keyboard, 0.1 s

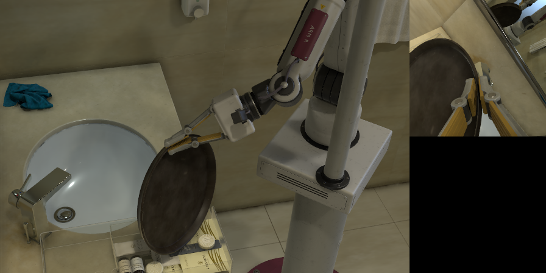R -33 1012 1136, -87 44 -20, -48 -82 31, 6. Camera 2131, 2 65 76, 100 -4 0

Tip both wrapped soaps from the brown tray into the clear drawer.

> a2 r2 w4 k1 x5
